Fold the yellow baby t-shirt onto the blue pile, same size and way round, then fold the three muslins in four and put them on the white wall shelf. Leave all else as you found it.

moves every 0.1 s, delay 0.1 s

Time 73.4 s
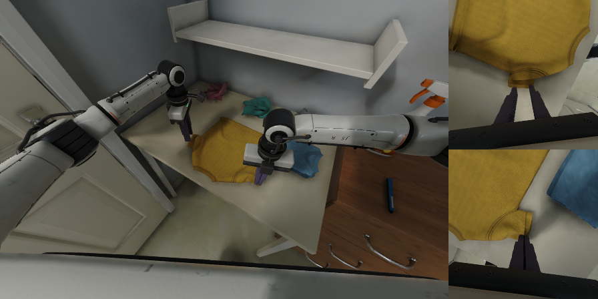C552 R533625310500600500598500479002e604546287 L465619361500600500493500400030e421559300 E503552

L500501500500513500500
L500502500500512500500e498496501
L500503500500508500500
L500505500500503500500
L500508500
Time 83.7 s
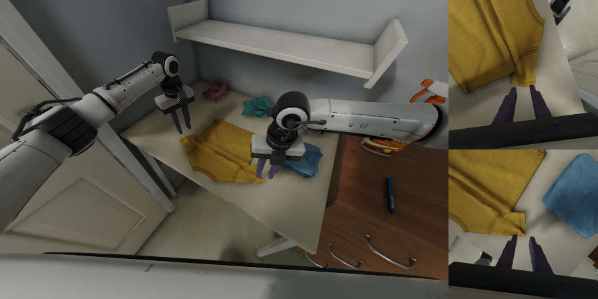C552 R537615312500600500600500490030e607541285 L460615368500600501428501431033e424553302 E503552

R499495507501503499500 L505495503502489497500
R499495508501503500500 L506495504502488497500e496496499
R500495510501503500500 L507495504502487497500e498497500
R500495511501503499500 L509495505502486496500
R500496513501503499500 L510496506502486496500
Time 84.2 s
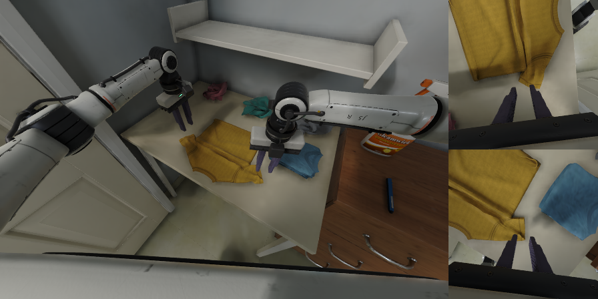C552 R537613317501600502599499485030e606539286 L464613370506600505446507416033e422553302 E503552

R500496515502503499500 L510496507503485496500
R501496517502504499500 L511496507503484496500
R500496518502504500500 L511497508502484495500
R500497518502504500500 L512497509502483495500
R500497519502504499500 L513497509503483496500
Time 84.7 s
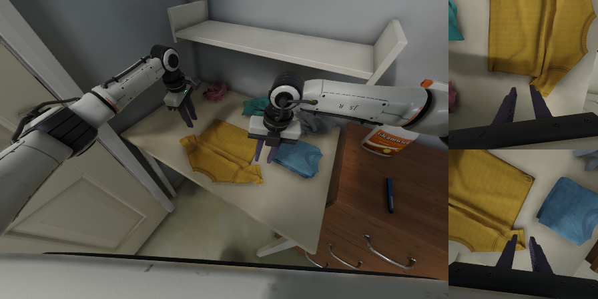C552 R537611325502600504598499479030e603538288 L469611374511599511472514405033e424554302 E503552

R500497520502504499500 L513498509503483496500
R500498520502504499500 L512499509503482495500
R501499520502504500500 L512499509503482495500
R501500519502504500500 L512499509503482494500
R502501518502505499500 L512500509502483493500
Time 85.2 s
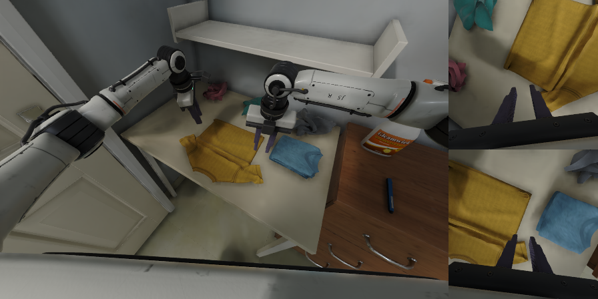C552 R538609337504600507595498470030e598538291 L477609379515596522511521403033e426556302 E503552

R501501517502505499500 L512501508500484493500
R501501517502505500500 L511501508500484493500
R502502517502505500500 L511501508500484492500
R501503516502504500500 L511503507500485493500
R501504516502504499500 L510504508500486493500
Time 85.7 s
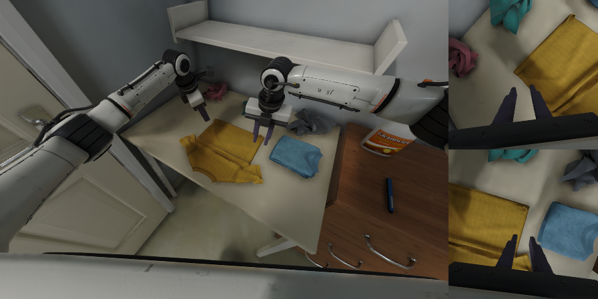C552 R538610345506599510592498462030e594538293 L482610383520594528541518411033e429558302 E503552

R502504515502504499500 L510503508500486493500
R502503514502504500500 L509503507500487494500
R502503514502504500500 L508504506500488494500e503502500
R501504513502503500500 L508504507500488494500e503502500
R501504512502503500500 L508504507500489495500e505503499
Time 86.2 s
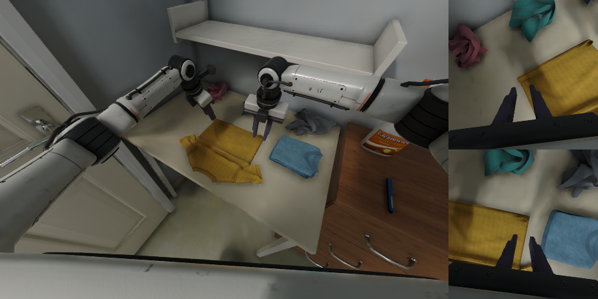C552 R539612354507599512589499455030e589539295 L488612387523592533565510425033e433560302 E503552

R502504512502503500500 L508504506500490495500e506504499
R502504512502503499500 L507504505500490495500e505504499
R501505511501503499500 L506505505500490496500e505503499
R501505511501503500500 L507505506500490496500
R502504510501503500500 L506504505500491496500
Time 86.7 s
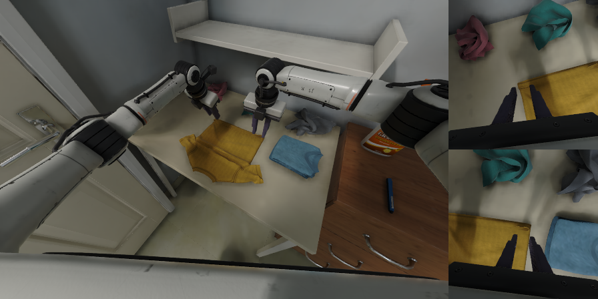C552 R540615361509599514586500449030e585540296 L492615391525589538581503441033e436562302 E503552

L504502503501495497500
R499501501 L501501501
hold
R500500500
hold
R500504500 L500504500
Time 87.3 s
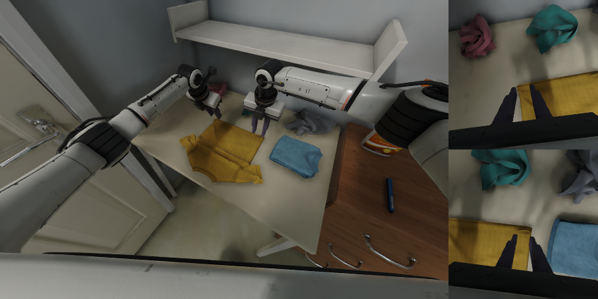C552 R540616363509598515585500447030e583541297 L494616392525588540585500447033e437563301 E503552

R500508500 L501507500
R500511500 L502510500
R500513499501500500500 L502512500
R500514499 L502512499
R500513499 L502511499499500500500
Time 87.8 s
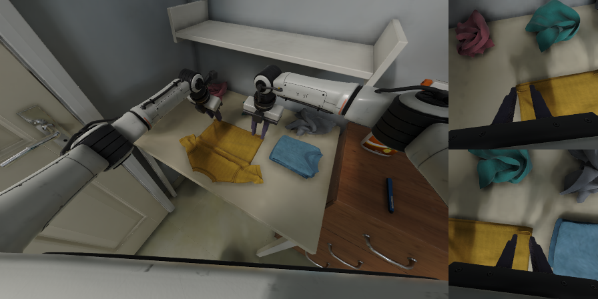C552 R540620363509598515585500447030e583543296 L494620392525588540584500446033e438564301 E503552

R500511500 L502510500
R500509500 L501509500
R500506499
R500502500
L501500500
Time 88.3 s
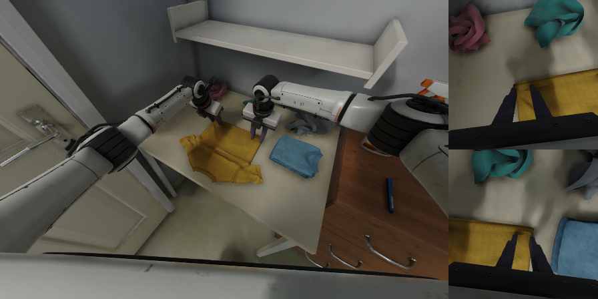C552 R540626362509598515585500447030e583546296 L495625392525589539584500446033e440566300 E503552

hold
hold
hold
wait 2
R500502500 L500501501
R500503500 L501502501
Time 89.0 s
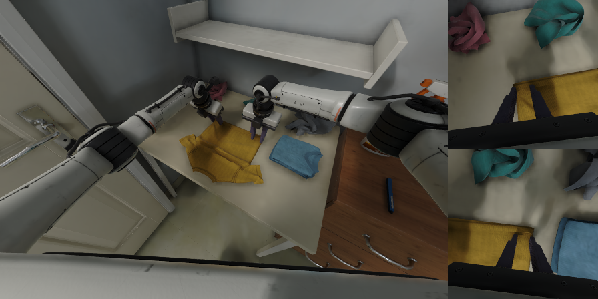C552 R540626362509598515585500447030e582546296 L495625392525588539584500446033e440566300 E503552

R500504500 L501502501
R501504501 L501503501
R501504501 L500503502500499500497
R501505501500500500492 L500503502500499500490
L501504502
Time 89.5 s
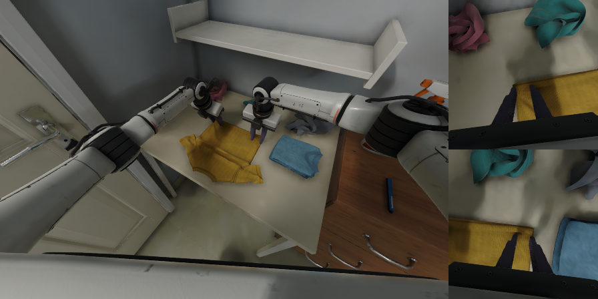C552 R540627363509598516585500447030e582547296 L496626393525588540585500447033e442566301 E503552

R501505500500500500492 L501505502
hold
hold
hold
R501506500499500500493 L499505500500500501490
L499506500500500501490
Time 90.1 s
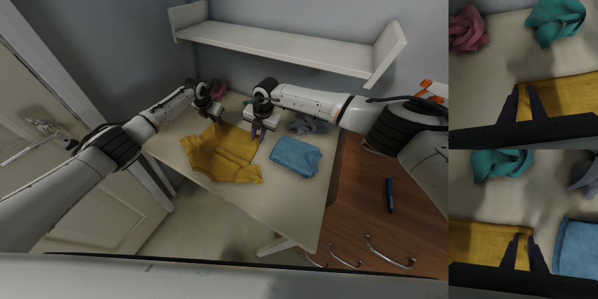C552 R540627363509598516585501447023e582547297 L496626393525588540585500447023e443565301 E503552

R501505499 L499506501499500500504
R501505500500500500504
R501505500500500500493 L499506500500500501496
L499506500500500501500
hold
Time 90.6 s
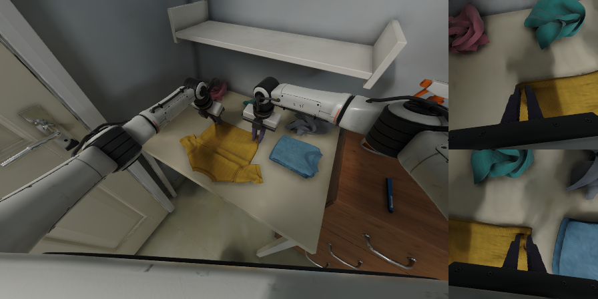C552 R540627363508598516585501447016e582547297 L496626393525588540585500447015e443565301 E503552

R501506499
R501506499499500499495 L498506501499500501495
L498506501499500501495
hold
hold
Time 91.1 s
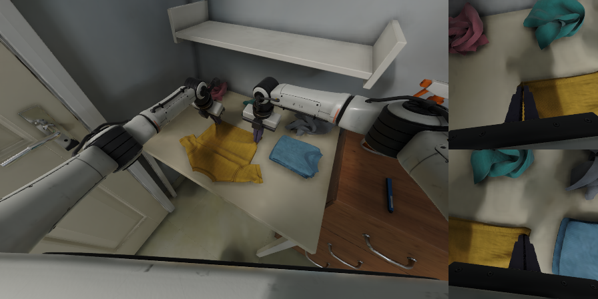C552 R540627363509598516585501447003e582547297 L497626394525588540584500446005e444565301 E503552

hold
L498506501500499500490
hold
R501505500
hold
hold
R501506499
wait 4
L497507501
hold
hold
hold
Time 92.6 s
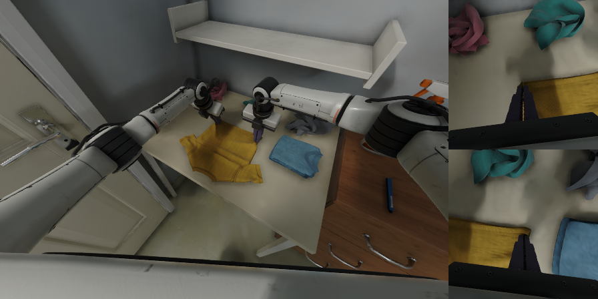C552 R540627363509598516585501447003e582547297 L497626394526588540585499447003e443565301 E503552

hold
L497506500
hold
L498507501
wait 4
L497506500
hold
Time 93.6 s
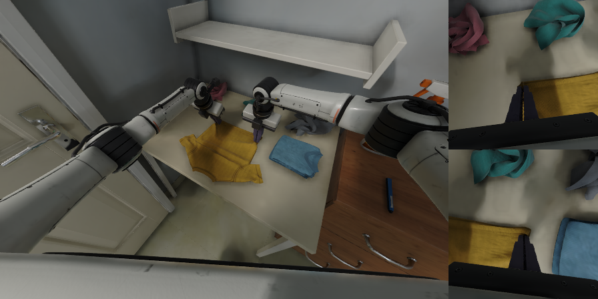C552 R540627363509598516585501447003e582547297 L497626394526588540585499447003e443565301 E503552

L498507501
hold
hold
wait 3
L497506500
hold
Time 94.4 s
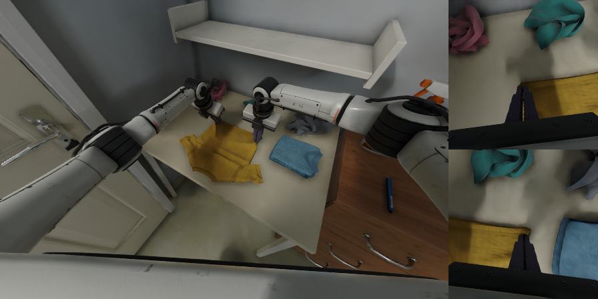C552 R540627363509598516585501447003e582547297 L497626394526588540585499447003e443565301 E503552

L498507501
hold
hold
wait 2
L497506500
hold
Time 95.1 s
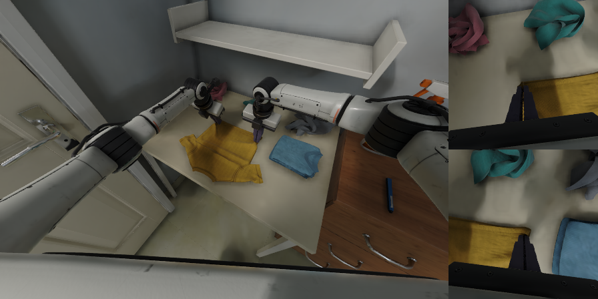C552 R540627363509598516585501447003e582547297 L497626394526588540585499447003e443565301 E503552

L498507501
hold
hold
hold
L497506500
hold
